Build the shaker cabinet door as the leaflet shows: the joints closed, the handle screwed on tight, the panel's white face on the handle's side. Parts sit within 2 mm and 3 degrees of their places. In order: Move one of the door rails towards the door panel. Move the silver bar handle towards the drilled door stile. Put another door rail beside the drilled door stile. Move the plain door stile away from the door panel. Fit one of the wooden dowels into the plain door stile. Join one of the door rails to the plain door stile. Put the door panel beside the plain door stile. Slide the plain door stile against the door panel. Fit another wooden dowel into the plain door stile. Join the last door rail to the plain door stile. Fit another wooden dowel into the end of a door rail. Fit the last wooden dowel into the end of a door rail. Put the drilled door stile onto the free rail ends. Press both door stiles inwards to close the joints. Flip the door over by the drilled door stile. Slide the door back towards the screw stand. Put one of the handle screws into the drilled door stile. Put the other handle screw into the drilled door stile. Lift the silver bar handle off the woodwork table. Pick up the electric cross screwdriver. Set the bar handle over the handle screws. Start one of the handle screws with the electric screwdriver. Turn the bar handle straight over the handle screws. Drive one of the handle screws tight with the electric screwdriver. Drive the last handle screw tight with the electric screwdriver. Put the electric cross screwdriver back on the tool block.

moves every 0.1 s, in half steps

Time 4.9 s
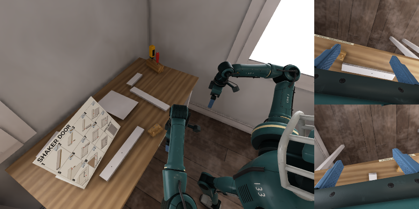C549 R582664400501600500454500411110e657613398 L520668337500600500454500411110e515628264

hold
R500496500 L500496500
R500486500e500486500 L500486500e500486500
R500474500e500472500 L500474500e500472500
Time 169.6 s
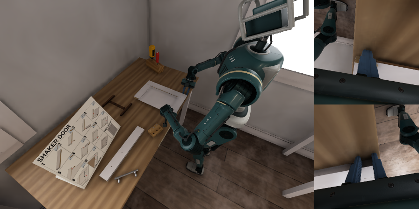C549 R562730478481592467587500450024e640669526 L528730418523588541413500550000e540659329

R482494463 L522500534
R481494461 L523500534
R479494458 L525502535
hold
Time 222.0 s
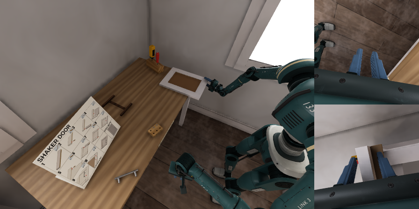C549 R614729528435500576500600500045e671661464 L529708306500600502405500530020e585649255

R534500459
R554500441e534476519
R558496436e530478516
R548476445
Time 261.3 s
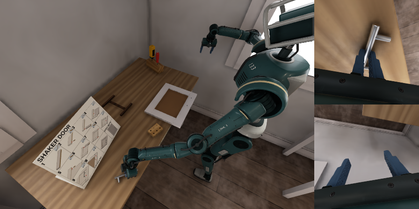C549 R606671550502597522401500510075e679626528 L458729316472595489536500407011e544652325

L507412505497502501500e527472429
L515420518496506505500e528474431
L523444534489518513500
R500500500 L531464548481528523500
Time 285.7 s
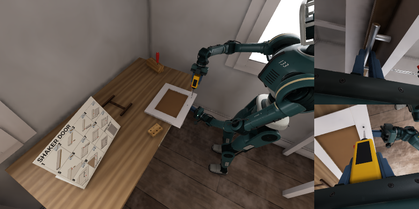C549 R572682462489597480587500451042e638641517 L568740455430498571502400499011e623684369

hold
R503506503
R505512508
R505514508
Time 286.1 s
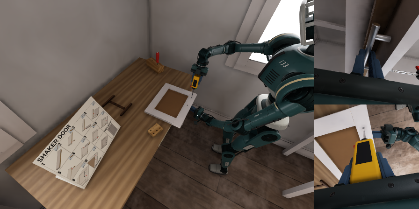C549 R572684463489597480587500451042e638642517 L568740455430498571502400499011e623684369

R502512505
R502510501
R502508501
R500506500
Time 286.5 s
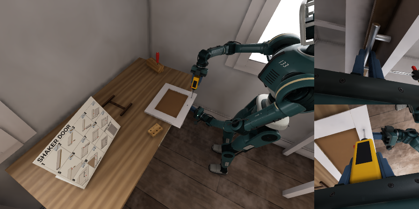C549 R573687463489597480587500451042e639643517 L568740455430498571502400499011e623684369

R500506500
R500508500
R502510501
R502512501 L500494500
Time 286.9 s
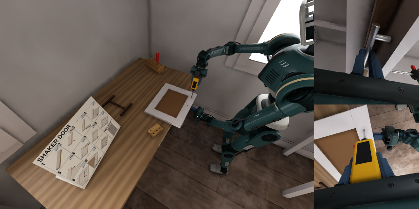C549 R573688463489597480587500451042e639644517 L568740455430499571502400500011e623684369

R502514501
L499488502
R503510499 L501486503
R503510499 L499484502
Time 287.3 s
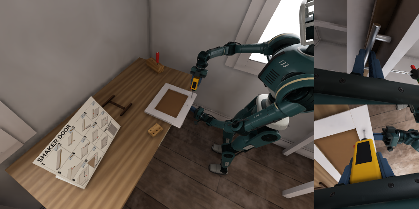C549 R572689463489597480587500451042e640644517 L568740455430500571502400502011e623684368

L499484502
hold
L499484502
L499484502507500503500
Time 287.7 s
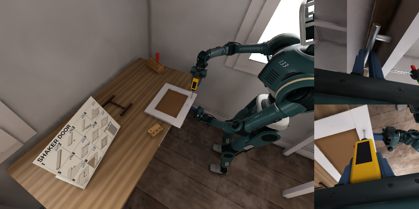C549 R572689463489597480587500451042e639644517 L568740454430501571501400502011e623684367

R504514501
hold
hold
R503516499502500501500
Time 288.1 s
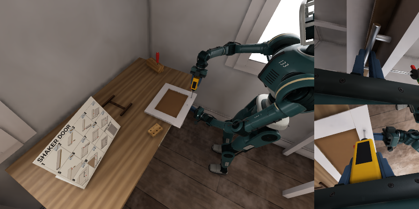C549 R572689463489597480587500451042e640644517 L568740455430500571502400502011e623684367

hold
hold
hold
R504516501
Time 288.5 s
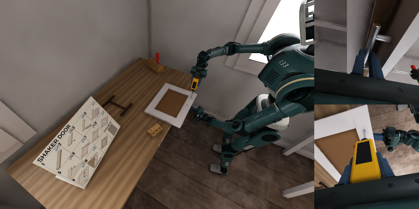C549 R572689463489597481587500451042e639644517 L568740455430501572502400503011e623684367

hold
hold
hold
hold
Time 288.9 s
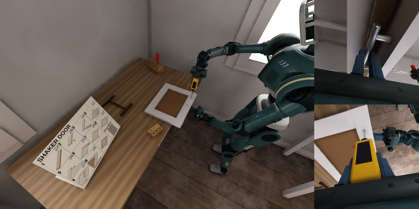C549 R572689463489597480587500451042e640644517 L568740455430501572502400503011e623684367

R503518499
hold
L500482500
R504518500
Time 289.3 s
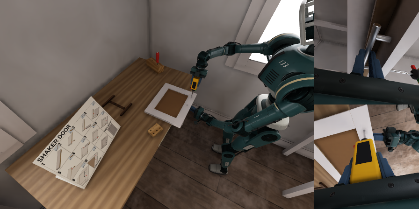C549 R572689463489597481587500451042e639644517 L568740455430501572501400503011e623684367

R504520500
hold
R504522501
R503524499
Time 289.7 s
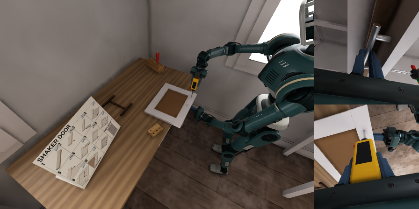C549 R572689463489597481587500452042e640644517 L568740455430501572501400503011e623684366

L499480502
R504526500
R504528501
L497478501
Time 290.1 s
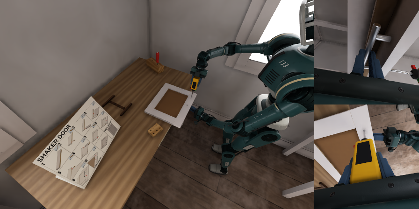C549 R572689463489597481588500452042e639644517 L568740454430502572501400503011e623684366

R504530500
R504532500
L497476503
R502534501
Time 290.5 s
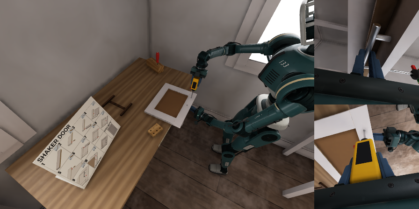C549 R572689463489597480588500452042e639644517 L568740454430502572501400503011e623684366

hold
L497474503
R504536500
hold
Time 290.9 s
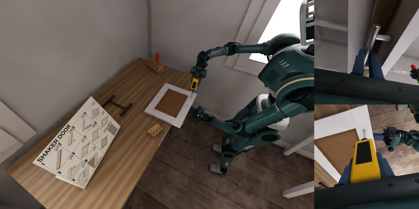C549 R572689463489597480588500452042e639644517 L568740454430502572500400503011e623684365

hold
hold
L493480506
hold
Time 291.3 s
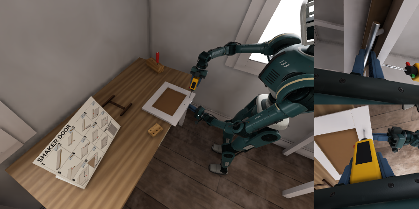C549 R571689464484597483587506451042e640644517 L568737454430499571502400500011e623684365

hold
hold
hold
hold
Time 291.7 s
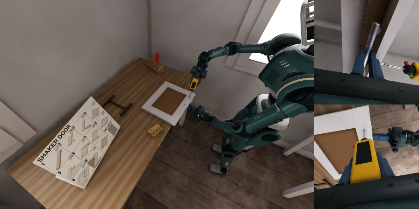C549 R571689464483597484587507452042e640644517 L568737454430497571503400499011e623684365

hold
hold
hold
L495502502
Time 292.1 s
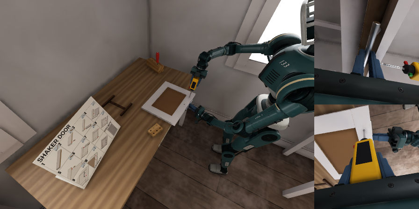C549 R571689464483597484587507452042e640644518 L568736454430497571503400499011e623684365

hold
hold
hold
hold
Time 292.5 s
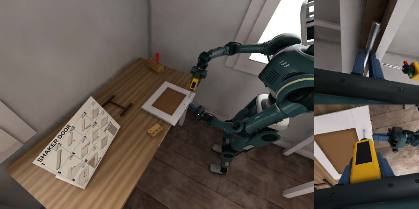C549 R571689464483597484587507451042e640644518 L568736455430497571503400499011e623684365

hold
hold
hold
R513536494
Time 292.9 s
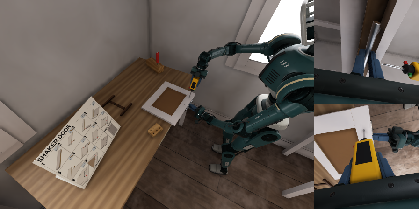C549 R571689464483597484587507452042e640644518 L568736455430497571503400499011e623684365

hold
hold
hold
hold
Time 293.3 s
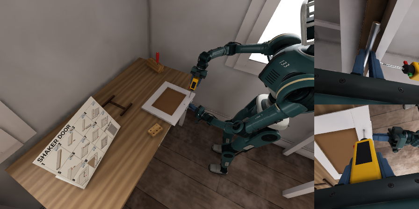C549 R571689464483597484587507452042e640644518 L568736455430497571503400499011e623684365

hold
hold
hold
hold
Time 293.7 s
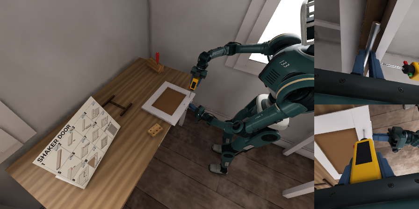C549 R571689464483597484587507451042e640644517 L568736455430497571503400499011e623684365

hold
hold
hold
hold
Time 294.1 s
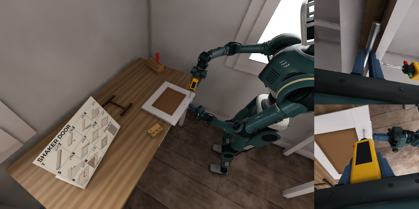C549 R571689464483597484587507451042e640644517 L568736455430497571503400499011e623684365

hold
hold
R512526496 L496514500
R512516496 L496520500
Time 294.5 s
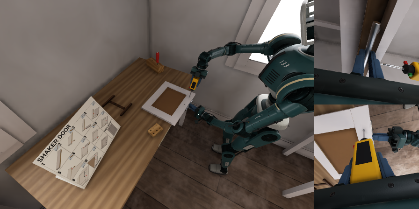C549 R571689464483597484587507452042e640644518 L568736455430496571504400498011e623684366

R512506496 L496522500
R513494494 L499520497
R513482494 L501516496
R509470493
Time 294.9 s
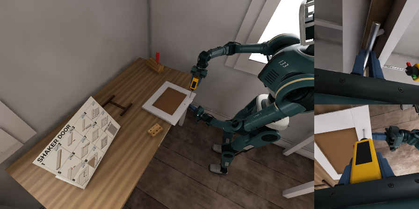C549 R572688464486597482587503451042e640644518 L568738456430496572503400498011e623684369

R502468490
R493472489
R493484489
R495496492
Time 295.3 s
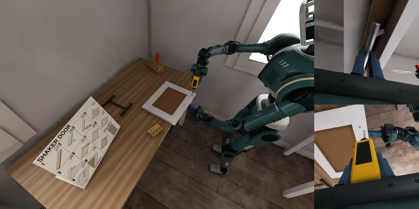C549 R572683462489597481587500451042e638642516 L568739455430497571503400499011e623684369

hold
hold
hold
hold
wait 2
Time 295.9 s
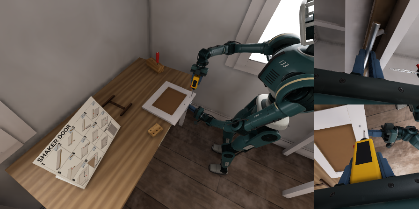C549 R571683461489597481587500451042e637642516 L568739455430497571503400499011e623684369

Re497498503 Le493506489
Re497504503 Le491514479
R500496500e495510502 L500498500e492522471
Re496514500 Le492526469
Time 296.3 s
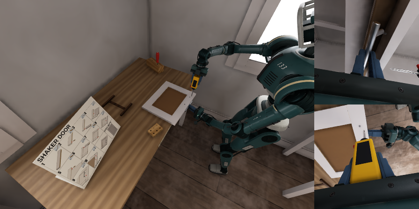C549 R571683461489597481587500451042e637643516 L568739455430498571503400499011e622687365

Re494516500 Le493530467
Re494518500 Le493532467
Re494520500 Le495536466
Re492522499 Le495538468
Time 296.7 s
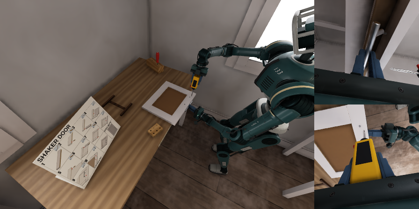C549 R571683461489597481587500451042e635647516 L568739455430498571502400499011e621694358

Re492522499 Le497538469
Re492520499 Le498538471
Re492520499 Le496538475
Re493520497 Le498538478
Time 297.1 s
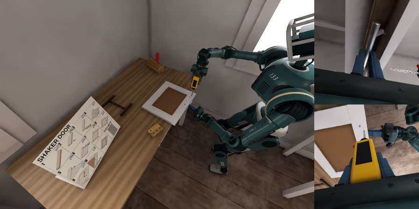C549 R571683461489597481587500451042e634652516 L568739455430498571503400499011e620702352

R501498498e493520497 Le499534480
Re494516498 Le500530483
Re494514498 Le499526487
Re496512499 L501502498e500522489
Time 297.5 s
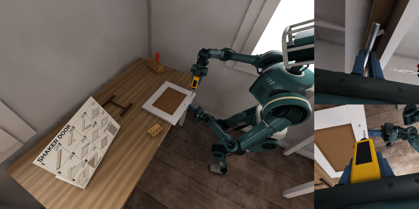C549 R571683461489597481587500451042e633655516 L568739455430498571503400499011e620709349

R500500500e498508499 Le500516494
Re498506499
hold
L500500500
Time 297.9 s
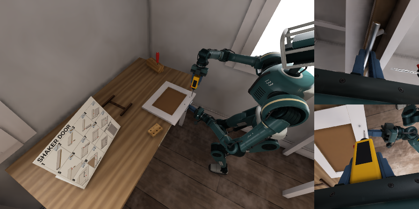C549 R571683461489597481587500451042e632657516 L568739455430498571503400499011e620712348

hold
hold
R502500501 L497504503
L493508506
L488506508
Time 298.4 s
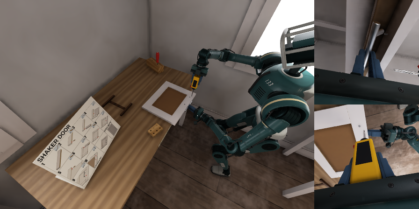C549 R572683461489597481587500451042e632657516 L567740455430497571503400499011e619712349

L486504510
L486504508
L492504505
L492506504
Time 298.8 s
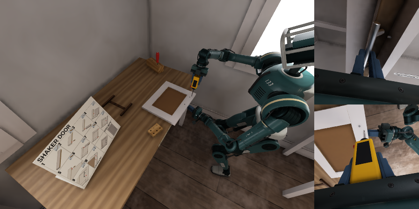C549 R572683461489597481587501451042e632657516 L565741457430497571503400499011e618712351

L492508504
L492508505500502500500
L490506505
L490506505
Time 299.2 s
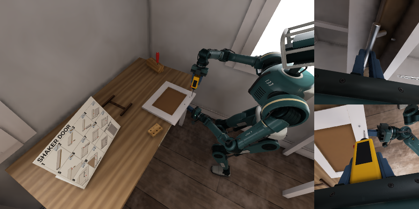C549 R572683461489597481587501451042e632657516 L564743457430497572503400499011e618711353

L490506505
L490504505
L492502504
hold
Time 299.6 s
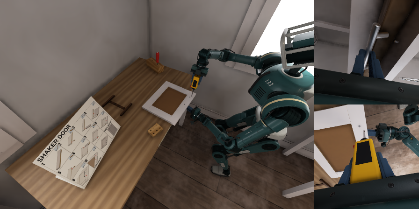C549 R572683461489597481587500451042e632657516 L562744458431497572503400499011e617711354

hold
L495504502
L492508504
L492510504
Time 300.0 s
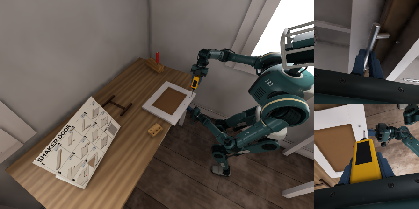C549 R572683461489597481587501451042e632657516 L562745458431497572503400499011e617711355

L493508502
L492506504
L492504505
L490502505
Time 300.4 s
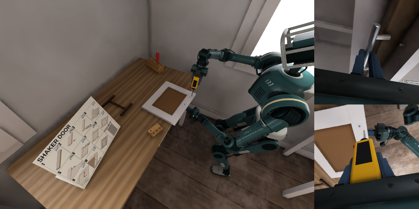C549 R572683461489597481587501451042e632657516 L561746459431497572503400499011e616711356

L490500505
L489500507
L487498506
L490498505
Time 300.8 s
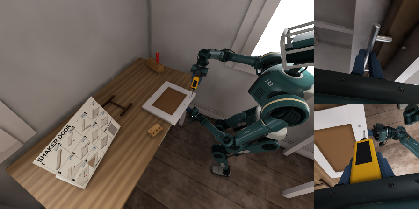C549 R572683461489597481587500451042e632657516 L559746460431497572503400499011e616711358

L492496504
hold
L495496502
hold
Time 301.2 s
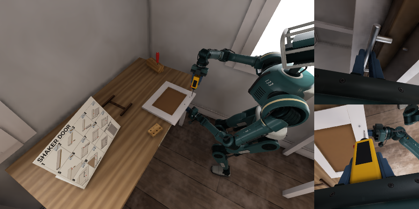C549 R572683461489597481587500451042e632657516 L559746460431497572503400499011e616711358

hold
R491484512 L508496496
R485472522498500499500 L519496490
R481464527 L529500485
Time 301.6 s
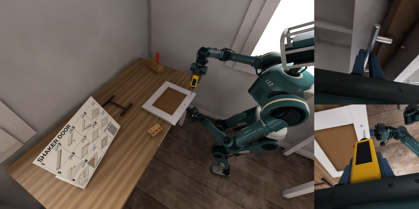C549 R570681463489597480587500451042e632655516 L560746459430497572503400499011e616711356

R484468526 L530498483
R486474520 L530496481502502501500
R491482514 L535492481502506501500
R495490507 L537490480502510501500
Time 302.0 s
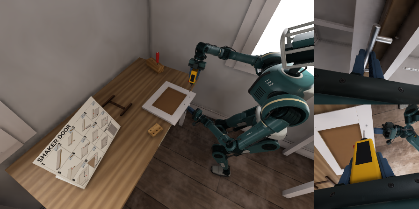C549 R567676468489597480587500451042e631652515 L567745455432497573503400499011e619712350

R499494502 L537488482501510503500
L529490485
L519492490500504500500
hold
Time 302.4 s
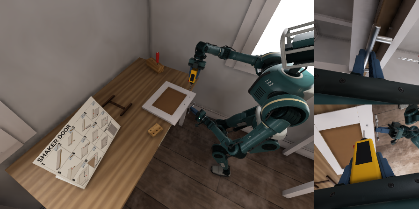C549 R567675468489597480587500451042e631652515 L573743452435496576503400498011e620711344

hold
hold
hold
R488504474 L488498508
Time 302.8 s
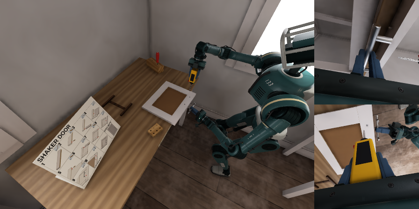C549 R567675468489597480587500451042e631652515 L573743452436497577503400498011e620711344

R477510449 L477496517
R471512436 L468496522
R472512438 L469498520
R474512439 L469496520
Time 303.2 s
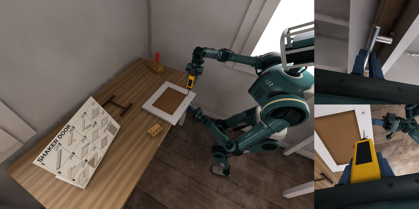C549 R561678455489597480587500451042e625652506 L567743457436496577503400498011e617710349

R474512439 L470496519
R475514446 L477496517
R481514459 L486498510
R489512477 L494498504
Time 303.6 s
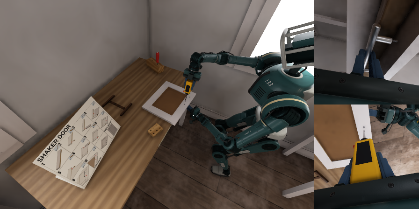C549 R556682445489597480587500451042e621651496 L562742459436496577503400498011e615710353

R496508492
hold
R502500501 L500500500
hold
hold
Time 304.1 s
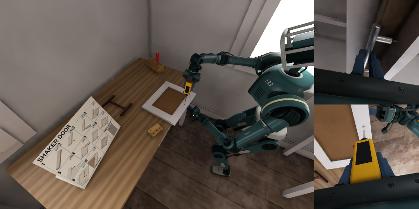C549 R556683444489597480587500451042e621652496 L562742460436497577503400498011e615709353

hold
L500498500
L500496500
L499496497
hold
L500498500
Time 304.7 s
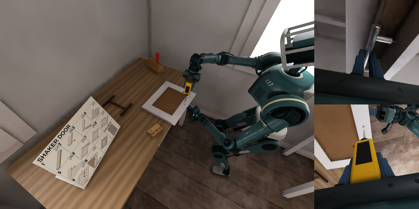C549 R556683444489597480587500451042e621652496 L562742459436497577503400498011e614709353

hold
L500496500
L500492500
L500492500
